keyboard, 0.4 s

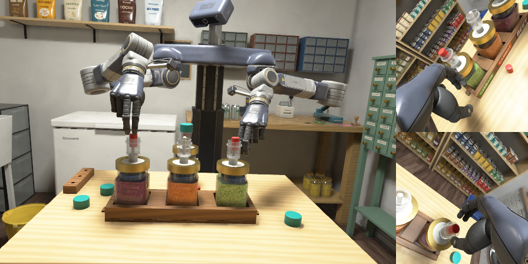R -162 132 687, -4 100 0, 5 0 -100, 41, tips 15 19 125, 24 74 125, 7 75 126, -10 41 58, -22 39 53. L 159 203 800, 0 100 0, 41 0 91, 41, tips 15 -19 124, 24 -75 126, 7 -75 126, -10 -40 66, -21 -39 60. Base. Camera 1187, 1 19 98, 100 -5 0

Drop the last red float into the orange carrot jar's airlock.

R> a53 f34 w5 e4 l1 z21 thumb 0 -3 0 index 0 3 0 middle 0 3 0 ring 0 0 3 little 0 0 2 L> a69 f39 w12 e16
